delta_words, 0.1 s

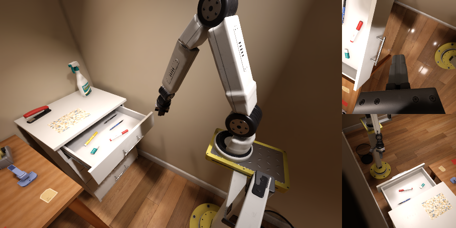R -61 490 598, -22 91 34, 97 22 3, 0. Camera 740, 0 63 77, 100 0 0

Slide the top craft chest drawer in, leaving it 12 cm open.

R left 36 down 31 near 17 tipnear 7 cw 3 tipleft 3 open 1
